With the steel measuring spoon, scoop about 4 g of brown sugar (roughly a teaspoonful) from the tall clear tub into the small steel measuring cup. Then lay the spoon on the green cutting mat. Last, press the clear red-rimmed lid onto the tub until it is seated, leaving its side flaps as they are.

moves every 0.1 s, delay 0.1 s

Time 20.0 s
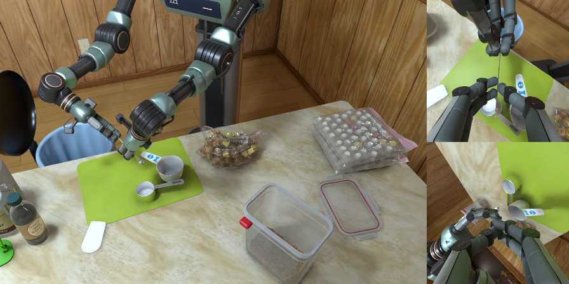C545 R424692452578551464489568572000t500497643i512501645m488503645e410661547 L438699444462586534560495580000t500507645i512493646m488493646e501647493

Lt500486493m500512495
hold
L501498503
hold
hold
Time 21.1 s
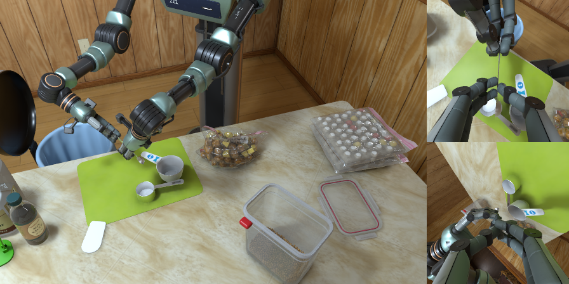C545 R424692452578551464489568572001t500490643i512508645m488509645e410661547 L437699444462586534560495580000t500506645i512493646m488493646e501648493

Rt500488502m500512501
Rt500496500i500507500m500506500
hold
hold
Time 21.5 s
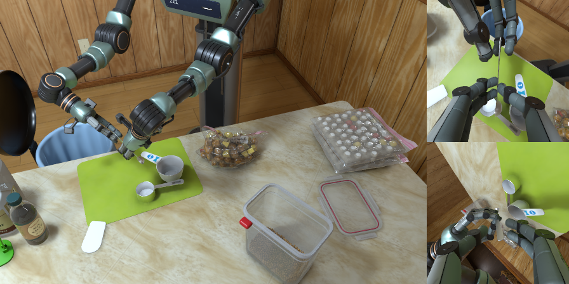C545 R424692452578551464489568572031t500475645i512522646m488523646e410661547 L437699444462586534560495580000t500506645i512493646m488493646e501648493

Rt500501500
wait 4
R501497504501500497500 L502497503501500502500
R501493508504500492500 L503493507503500504500
R502489513507499484500 L505489511505499507500
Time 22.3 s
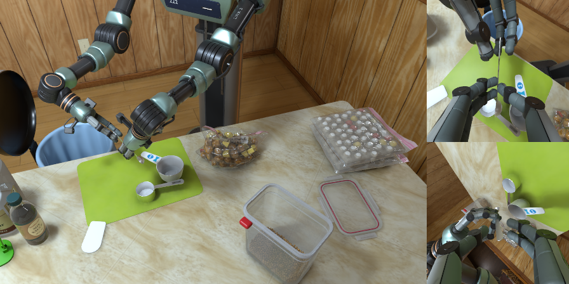C545 R424691453580548465492567574030t500476645i512523646m488523646e409661547 L438698445460585535561495579000t500506645i512493646m488493646e502649494

R502484517509499477500 L506484514507499510500
R502483519510501473500 L506484515508499512500
R503484518511502471500 L506484515509499513500
R504487516512503471500 L505487514509499512500
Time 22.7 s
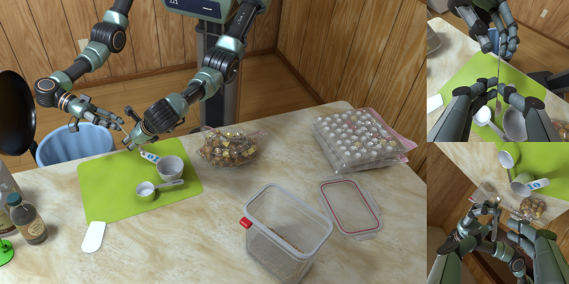C545 R425684460593521469515554583030t500476645i512523646m488523646e406662549 L440692451447573543560496580000t500506645i512493646m488493646e507658496

R505490513512504471500 L504489511509499512500
R506495510511506472500 L502492510510499513500
R505500507511508473500 L501495507509498513500
R505504505511509472500 L500498506509498513500
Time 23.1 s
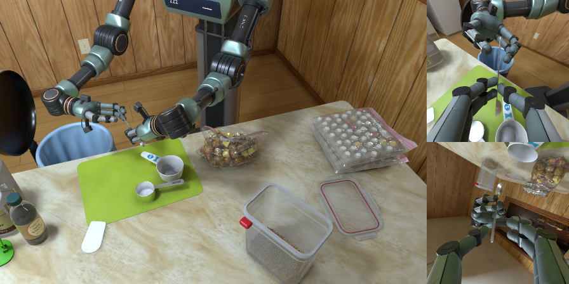C545 R427682463592489462539529587030t500476645i512523646m488523646e407669555 L440688455435557550559496581000t500506645i512493646m488493646e513662497

R506506502511510472500 L499499505509499513500
R505507501509510476500 L499501503508499511500
R503507501507509481500 L499502502506499509500
R501505502504506488500 L499501502504499506500
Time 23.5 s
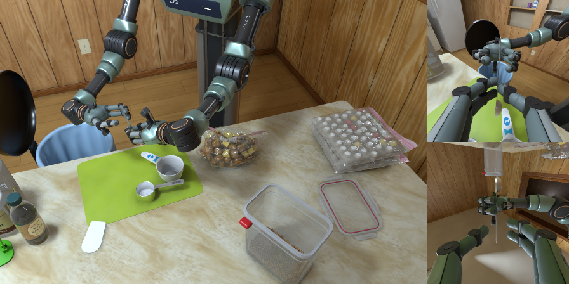C545 R428684463578465447556500583030t500476645i512523646m488523646e414676562 L439688456426540555558497581000t500506645i512493646m488493646e515663497

hold
R501499501
R501499501500500500500
hold
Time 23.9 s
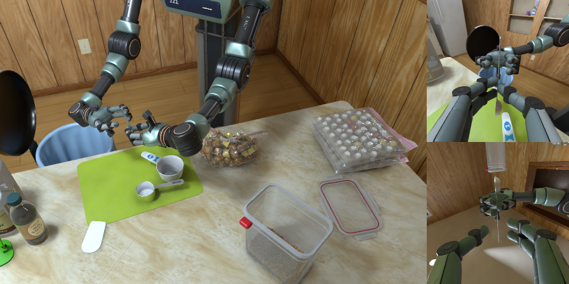C545 R428685463575463445558497582030t500476645i512523646m488523646e415677563 L439689456425537555558497582000t500506645i512493646m488493646e516663497

R503498500t500501500
R506496498500501500500t500505498i500496499m500497499
R511494495500502500500t500503500i500497500m500497500
R514493493500502499500t500504499i500497499
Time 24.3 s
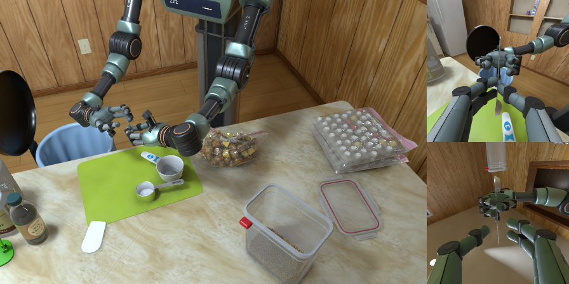C545 R429684462574463445559496581027t500478645i512522646m488522646e416677563 L439689456425537555558497582000t500506645i512493646m488493646e516663497

R513492493499502499500t500509497i500493498m500493498
R509495495t500501500i500499500m500500501
R505497498t500505499i500496499m500496499
Rt500496502i500502501m500501501
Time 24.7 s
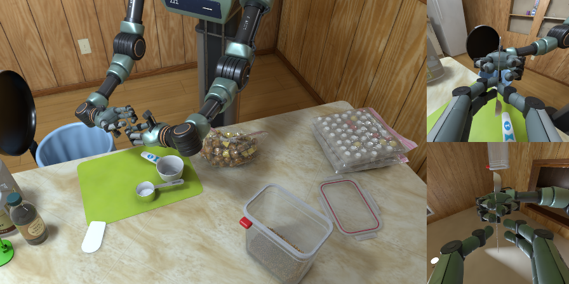C545 R434682459573462443560496580018t500483644i512518645m488519646e420678562 L439689456425537555558497582000t500506645i512493646m488493646e516663497

Rt500501500i500499500m500498499
Rt500500502i500499502m500498501
Rt500502501i500498501m500497501
Rt500502501i500497501
Rt500504500i500495500m500496500
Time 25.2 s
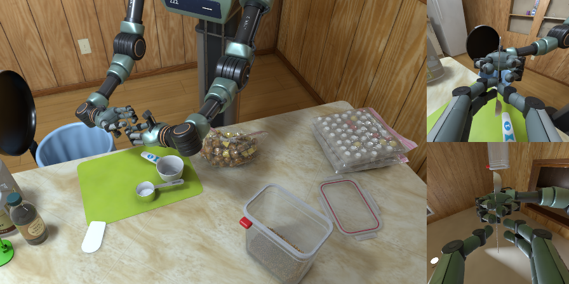C545 R434682459573462443560496580015t500484645i512516647m488516647e420678562 L439689456425537555558497582000t500506645i512493646m488493646e516663497

Rt500505500i500495500m500495500
Ri500495500m500495500
Rt500504500i500495500m500495500
Rt500504500i500495500m500495500
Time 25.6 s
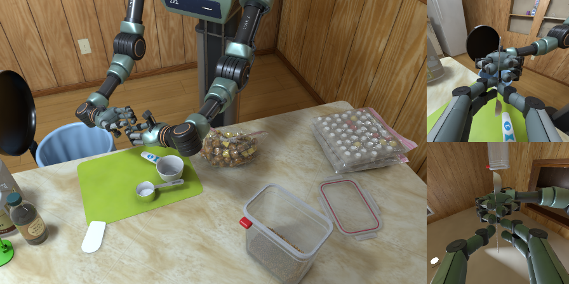C545 R434682459573462443560496580006t500489645i512511647m488512647e420678562 L439689456425537555558497582000t500506645i512493646m488493646e516663497

Rt500504500i500495500m500495500
Rt500499500i500495500m500495500
Rt500502499i500499499m500499499
Rt500508496i500495497m500495497
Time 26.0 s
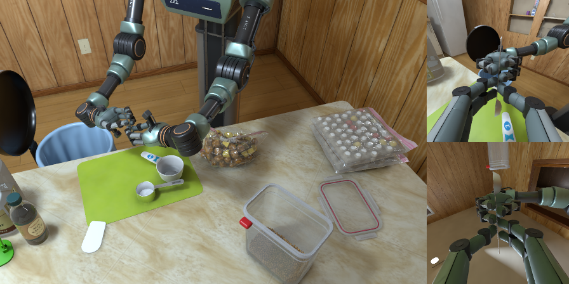C545 R434682459573462443560496580000t500490646i512507647m488507647e420678562 L439689456425537555558497582000t500506645i512493646m488493646e516663497

Rt500515493i500491495m500492496
Rt500517492i500489495m500489495
Rt500515492i500489495
Ri500488495m500489495 Lt500490496i500509497m500509496
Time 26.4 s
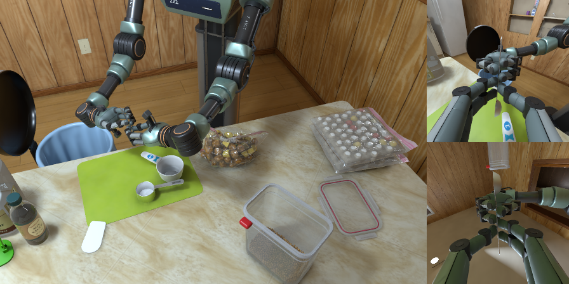C545 R434682459573462443560496580000t500493645i512506646m488506646e420678562 L439689456425537555558497581000t500506645i512493646m488493646e516663497

Lt500497499i500503499m500503499
Lt500501500i500499500m500499500
Lt500502500i500498500m500498500
Lt500503500i500496500m500497500
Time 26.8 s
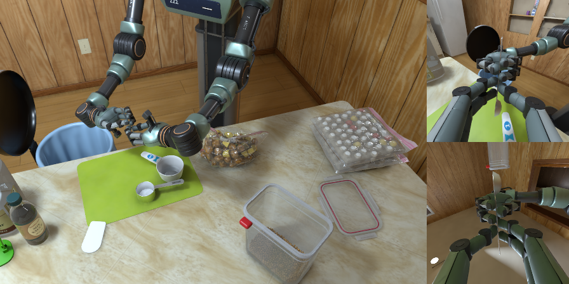C545 R434682459573462443560496580000t500493644i512506646m488506646e420678562 L439689456425537555558497582000t500509646i512492647m488492647e516663497

Lt500504500i500495500m500496500
Lt500513500i500488500m500488500
Lt500514500i500487500m500487500
Lt500511500
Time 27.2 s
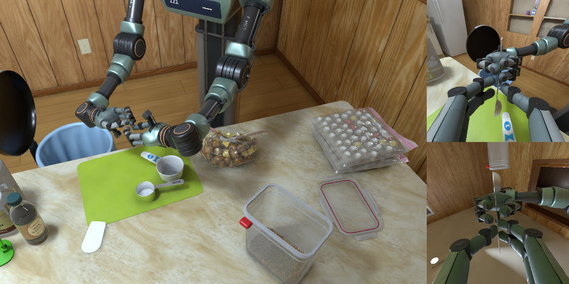C545 R434682459573462443560496580000t500493644i512506646m488506646e420678562 L439689456425537555558497582019t500519646i512483646m488483647e516663497

hold
hold
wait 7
R500499501500500501500 L501499501
R499500498501501503500 L502500496500501503500
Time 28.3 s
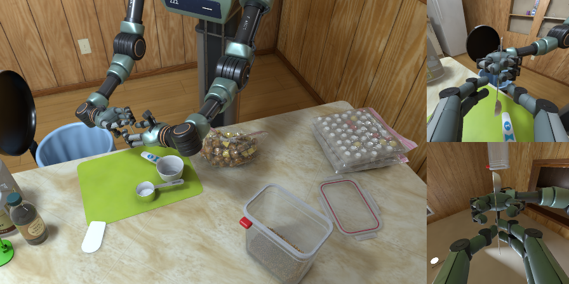C545 R434682459573462443560497580000t500493644i512506646m488506646e420678562 L439689456425537555558497582030t500524646i512477647m488477647e516663497

R498502495501502506500 L503502490501500505500
R497505492501503509500 L505503484503492502500
R497508490501504512500 L506503480505482497500
R496508488501504513500 L507500479507474492500
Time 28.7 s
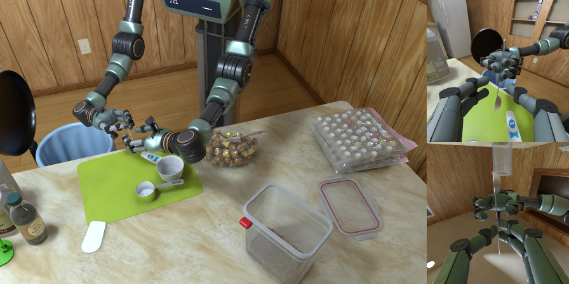C545 R433685455575472440564503577000t500493644i512506646m488506646e418677561 L440690449419534547548494587030t500524646i512477647m488477647e518662495

R496506489501504513500 L506494481509470490500
R496506488502505513500 L504489483511468488500
R496507487502505513500 L502484484513468487500
R495506486502505513500 L500481487514468487500
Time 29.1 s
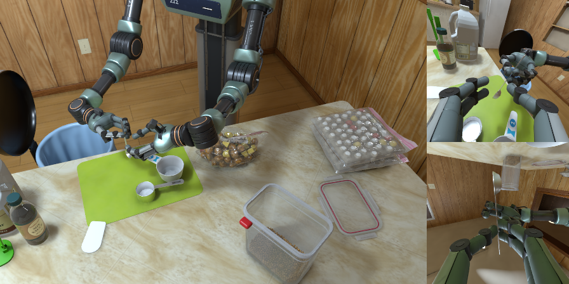C545 R431689450574487434567513573000t500493644i512506646m488506646e417675559 L442687440411544515505476597030t500524646i512477647m488477647e525673504

R494507485502505514500 L498479490516468486500
R495506484501505514500 L496480495518469485500
R495505485501504514500 L494482498518471485500
R495505484502505514500t500514493i500487494 L492486498519471484500
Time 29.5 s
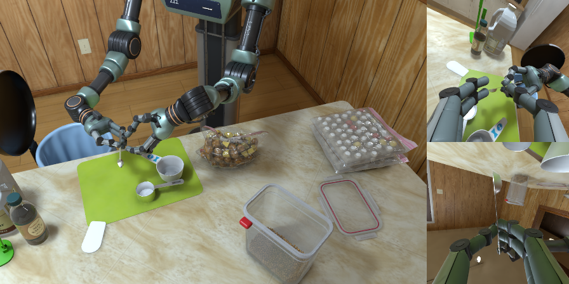C545 R429692443571503430568525569000t500493644i512506646m488506646e417673556 L441680436421561490458458580030t500524646i512477647m488477647e519675508

R494504484502505513500 L491490496521472484500
R495504484502505513500 L489495494522474483500
R495504483502505513500 L487499492522475483500
R496503485501504511500 L488500492519480485500
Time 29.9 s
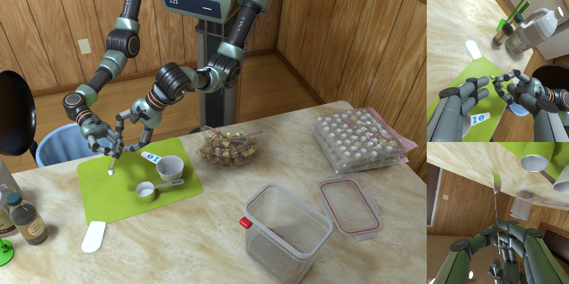C545 R426695435564517425566536565000t500493645i512506646m488506646e417669552 L437678433443581486423453543030t500524646i512477647m488477647e504665505

R497502490501503508500 L491501494514485489500
R499500496500501505500 L496500497508492494500
hold
R501498501500500501500
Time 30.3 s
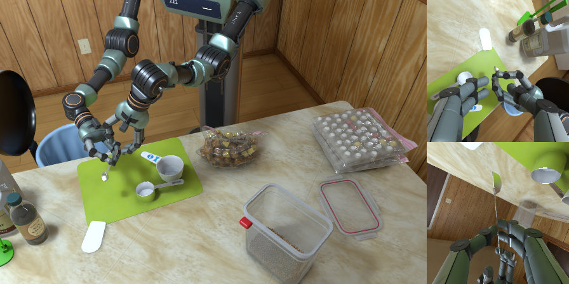C545 R425696432561523424565541564000t500493645i512506646m488506646e417667550 L434679431454588491413457526030t500524646i512477647m488477647e499657501

L501499501499500500500
hold
hold
R500498502
hold
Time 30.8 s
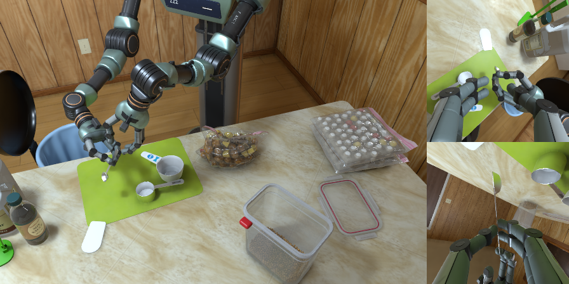C545 R425696432561523424565541564000t500493645i512506646m488506646e417667550 L434679431454588490413458526030t500524646i512477647m488477647e499657501

hold
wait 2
L499502500t500499500m500501500
L498505500499501501500t500493498i500505499m500505499
L496508500498502501500t500496500i500503500m500504500
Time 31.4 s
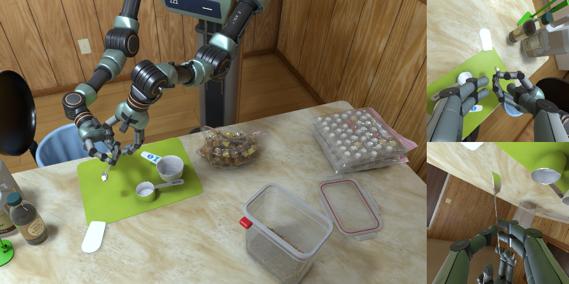C545 R425696432561523424565541564000t500493645i512506646m488506646e417667550 L434680431453588490414457526028t500523646i512477646m488478647e499657501

L496511501497503501500t500494498i500504499m500505499
L495510501t500488496i500509497m500510497
L496509501t500498500i500501500m500502500
L497506500t500495499i500505499m500505499
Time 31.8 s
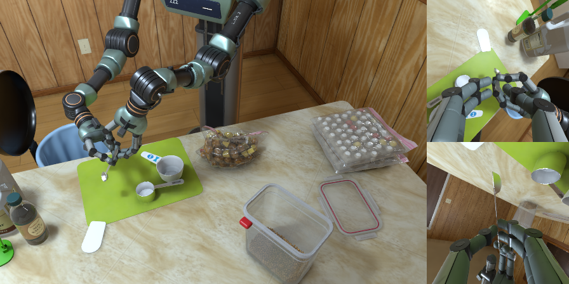C545 R425696432561523424565541564000t500493645i512506646m488506646e417667550 L432684431452587489415457530010t500513643i512485645m488486645e499658502

L499504500t500507503i500497502m500496502
Lt500505502
L500499501
Lt500497500i500503500m500504500
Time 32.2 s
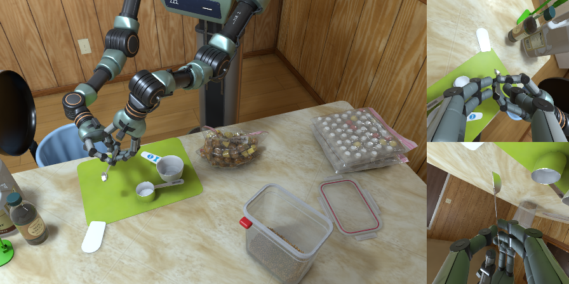C545 R425696432561523424565541564000t500493645i512506646m488506646e417667550 L431686430452587489415457530019t500518645i512482646m488483647e499658502

Lt500495500i500505500
hold
Lt500496500i500504500m500505500
Lt500495500i500504500m500505500
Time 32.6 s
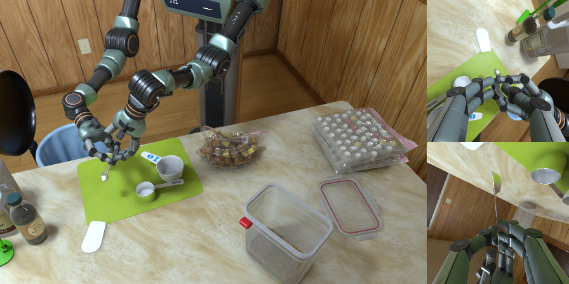C545 R425696432561523424565541564000t500493645i512506646m488506646e417667550 L431686430452587489415457530009t500513645i512487646m488488646e499658502

Li500504500
Lt500495500i500504500m500505500
Lt500495500i500505500m500505500
Li500505500
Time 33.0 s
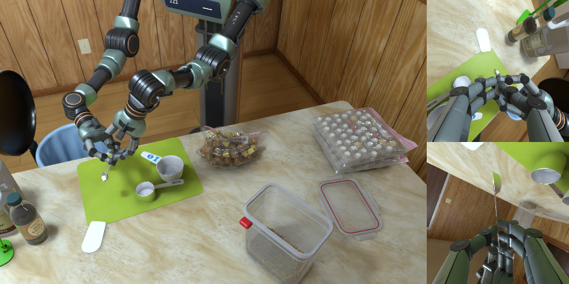C545 R425696432561523424565541564000t500493645i512506646m488506646e417667550 L431686430452587489415457530000t500508645i512491646m488493647e499658502

Li500505500
Lt500496498i500503499m500504498
Lt500492495i500505497m500507496
hold
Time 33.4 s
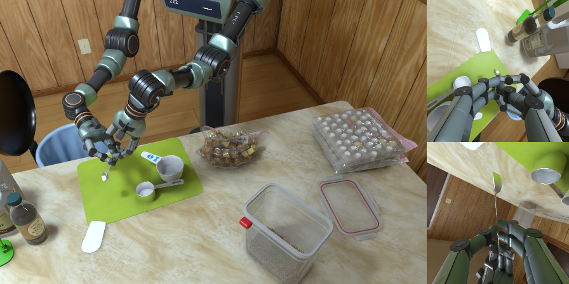C545 R425696432561523424565541564000t500493645i512506646m488506646e417667550 L431686430452587489415457530000t500505645i512495646m488495646e499658502

Rt500510495i500490495m500492496 Lt500491496i500505497m500508497
Rt500504499i500497499m500497499 Lt500492497
Rt500499500i500501500m500501500 Lt500493497
Rt500498500i500502500m500502500
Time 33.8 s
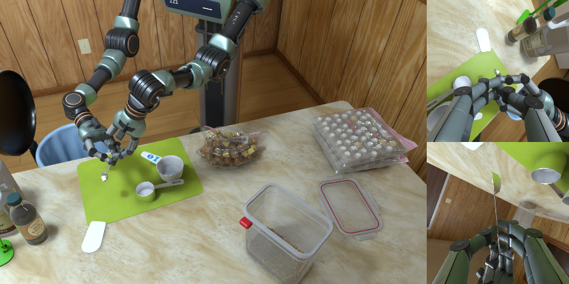C545 R425696432561523424565541564000t500492645i512507646m488507646e417667550 L431686430452587489415457530000t500504644i512496645m488495646e499658502

Rt500497500i500503500m500503500
Rt500496500i500504500m500504500
Rt500487500i500513500m500512500
Rt500486500i500515500m500514500
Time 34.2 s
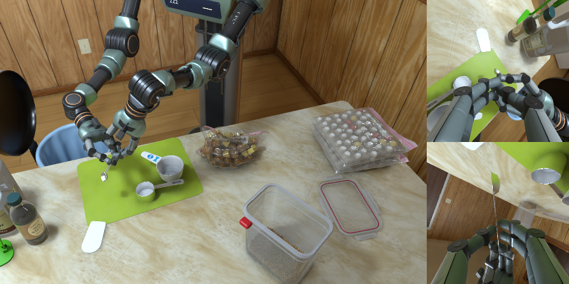C545 R425696432561523424565541564008t500487645i512511646m488512646e417667550 L431686430452587489415457530000t500504644i512496645m488495646e499658502

hold
hold
hold
hold
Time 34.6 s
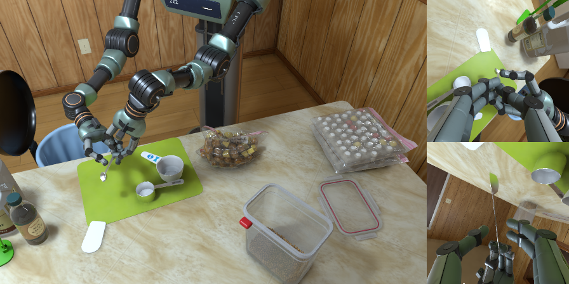C545 R425696432561523424565541564031t500475645i512524646m488523646e417667550 L431686430452587489415457530000t500504644i512496645m488495646e499658502

hold
hold
hold
hold
hold
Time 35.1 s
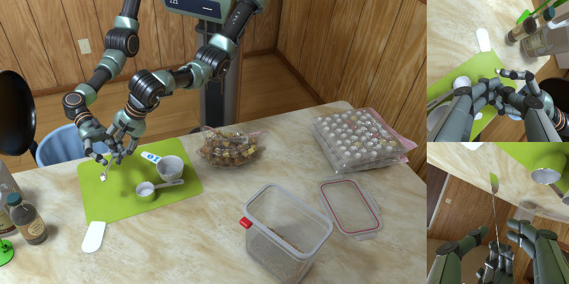C545 R425696432561523424565541564031t500475645i512524646m488523646e417667550 L431686430452587489415457530000t500504644i512496645m488495646e499658502

R499498503
R497497507
R491495514
R486492519499500502500t500495500i500505500m500505500 L501499501
R481489521496499507500m500506500 L503498499
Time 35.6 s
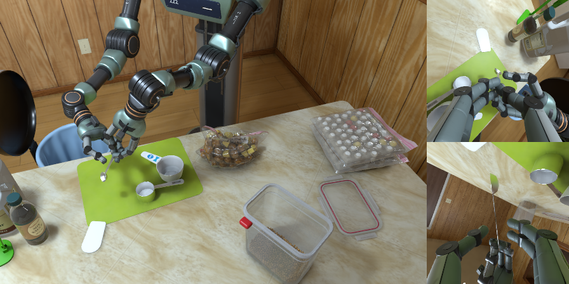C545 R422695435560523424565541564031t500475645i512524646m488523646e416671555 L431686430452587489415457530000t500504644i512496645m488495646e499658502

R478486520492498514500 L507497496499499500500
R477483516488497522500 L516494491498496500500
R476480513485496528500 L526491487496492500500t500494497m500508496
R476478511484495531500 L537487484493488500500
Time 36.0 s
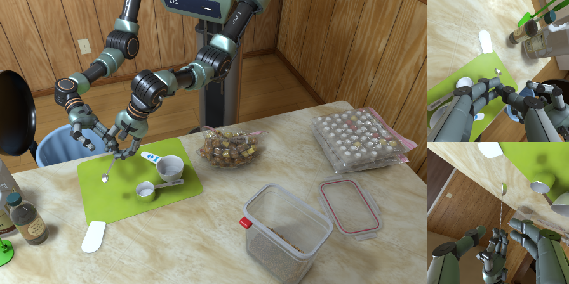C545 R413689442557528422550563559041t500470645i512529647m488529646e413675561 L435684427453587486413458527000t500504644i512496645m488495646e502660501

R478479511485496530500 L545482483491484499500
R479480512486496529500 L552478483489480499500
R479480512486496530500 L557476482488478499500t500491496i500506498m500510496
R478479512486497530500 L556476483488478500500t500489495i500507497m500511495
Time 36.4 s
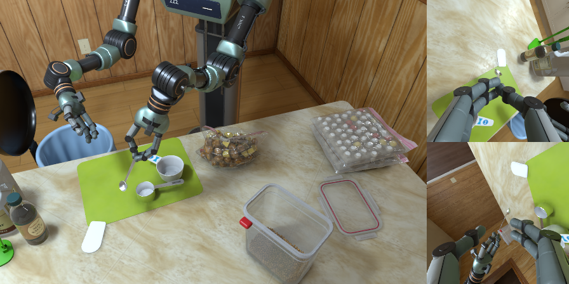C545 R403681447548534419513589545042t500470645i512529647m488529646e410677565 L455677419460584463408461511000t500504644i512496645m488496646e511667503

R479480512486497530500 L553477483490479500500t500487494i500509496m500513494
R479480512487497529500 L553477483491479499500t500486492i500510495m500514493
R480480511488497527500 L553476482492479499500t500488493i500509495m500513493
R485485509491498521500 L552477482494479499500t500494497i500504498m500508496
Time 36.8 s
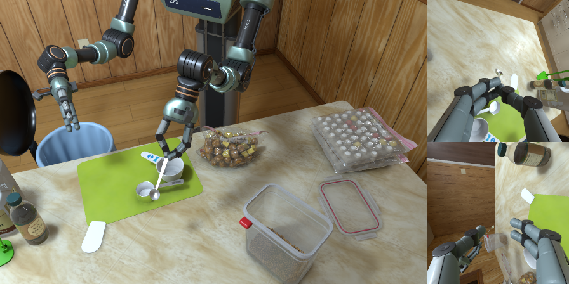C545 R394673451537536414472592527042t500470645i512529647m488529646e406678569 L477667411475577442408462488000t500503644i512497645m488496646e521670502

R491490506494499515500 L553477481495480499500t500495498i500503499
R496495503497499507500 L551479481497481499500
L552480480499481500500t500494497
R500499501500500500500 L553482478501480500500
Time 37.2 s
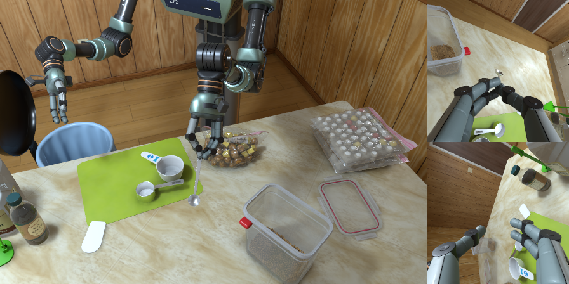C545 R390670453532536412455587519042t500470645i512529647m488529646e405678570 L499658403494574433415461465000t500504645i512496645m488496646e531666495

L556485476504480500500
R501499501 L558488475506479501500
L559493475508479502500
L552498479509482502500
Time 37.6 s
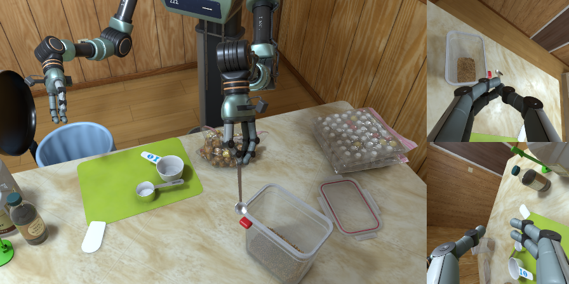C545 R390670453532536412455587519042t500470645i512529647m488529646e405678570 L520654394510577437427463443000t500504644i512496645m488496646e538658488

L542501484509486502500t500491496i500506497m500510496
L530502489507490502500t500489495i500508497m500511495
L519501494504493501500t500491496i500506498m500510496
L509500498t500493497i500504498m500509496
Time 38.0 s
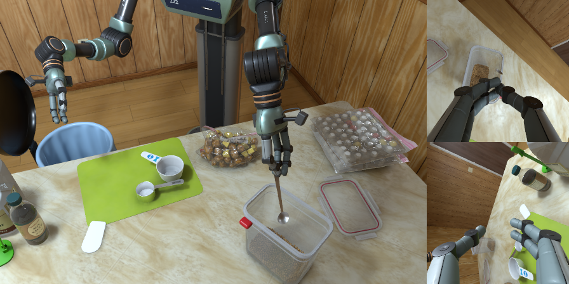C545 R390670453532536412455587519042t500470645i512529647m488529646e405678570 L540654386520585451443469424000t500503644i512497645m488496646e543645481

Lt500494497m500508496
hold
hold
L500499502500500500500
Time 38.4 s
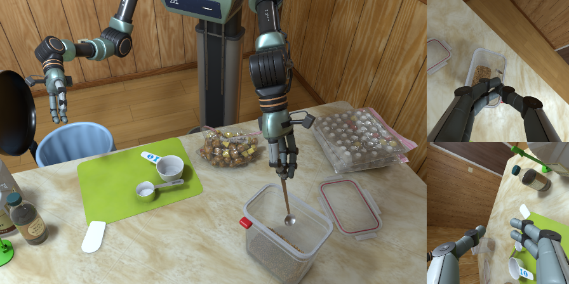C545 R390670453532536412455587519042t500470645i512529647m488529646e405678570 L541655385521585452445470422000t500504645i512497645m488496646e543645481

hold
hold
hold
L499505501
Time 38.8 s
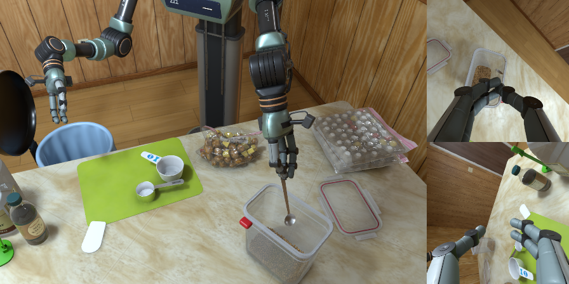C545 R390670453532536412455587519042t500470645i512529647m488529646e405678570 L541655385521585452445470422000t500504645i512497645m488496646e544645481

L499514501501500500500
L499525501502501499500
L500532501502501499500
L500537502502501499500
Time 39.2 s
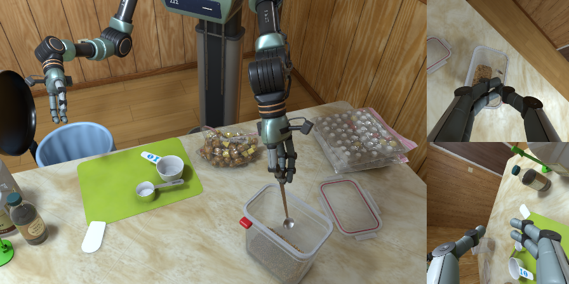C545 R390670453532536412455587519042t500470645i512529647m488529646e405678570 L541662385521586454444472422000t500504645i512497645m488496646e544648482

R500499501 L500537502502501499500
L500537500502500499500
L501536498503499500500
L502533496503498501500
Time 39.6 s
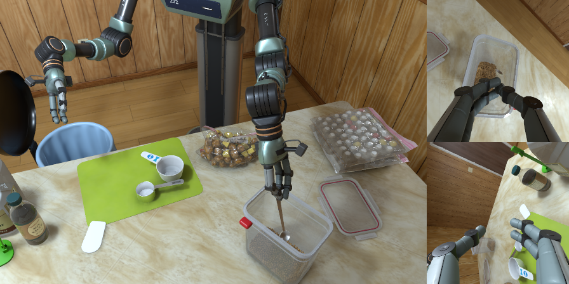C545 R390670453532536412455587519042t500470645i512529647m488529646e405678570 L541678385522587457443475421000t500504645i512497645m488496646e543652485

L504530494503497501500
L504529494502496501500
L504529495502495501500t500492496i500505498m500509496
L502527498502495501500t500493497i500504498
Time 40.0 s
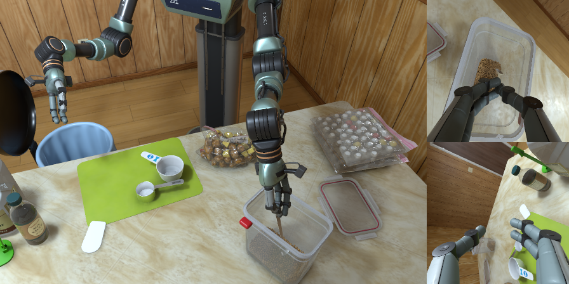C545 R390670453532536412455587519042t500470645i512529647m488529646e405678570 L543692382523590462448478418000t500504645i512497645m488496646e541649483

L501523499501496501500i500505498
L500522500500497501500i500504498
L501519500499497500500
L501516501498498499500
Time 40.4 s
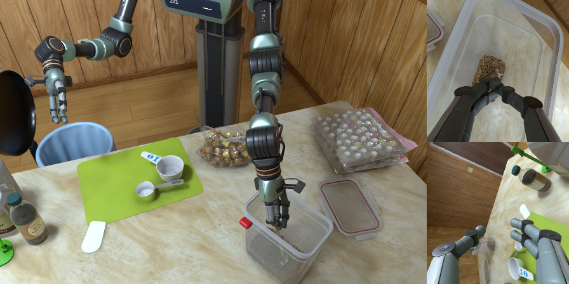C545 R390670453532536412455587519042t500470645i512529647m488529646e405678570 L543703381523591465453479414000t500504645i512497645m488496646e538646481

L500513501497498498500
L501512501497499498500
L501509500497499498500
L503508498496500498500
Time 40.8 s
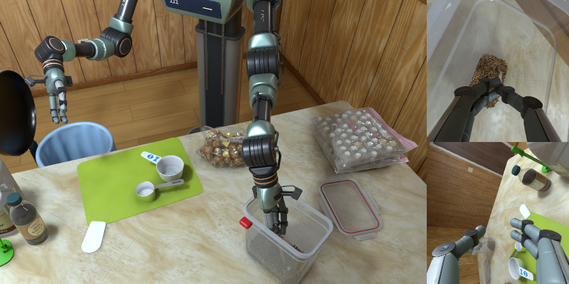C545 R390670453532536412455587519042t500470645i512529647m488529646e405678570 L544709380526589462454477414000t500504645i512497645m488496646e537646481

L504505496495501497500
L507503496495502497500
R500499501 L506501497495503497500
L505496499495502497500
